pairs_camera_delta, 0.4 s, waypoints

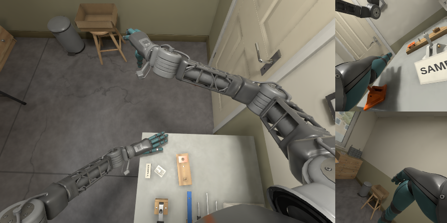R -137 -238 609, -41 -5 91, -41 -88 -23, 96, tips 15 -12 123, 21 106 124, 4 106 125, -13 107 122. L -75 194 848, 42 12 90, -79 54 29, 28, tips 55 -104 74, 26 -140 101, 4 -153 102, -17 -144 98. Base. Camera 844, 0 -36 -93

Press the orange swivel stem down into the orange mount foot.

R: position x=+0 y=+0 z=+0 | L: position x=+0 y=+1 z=+3 grip=+1 thumb thumb_x=+2 thumb_y=+0 thumb_z=+0 index index_x=+0 index_y=-3 index_z=-4 middle middle_x=+0 middle_y=+0 middle_z=+0 ring ring_x=+0 ring_y=+0 ring_z=+0 | base forward=+0 left=+0 turn_left=+0.0
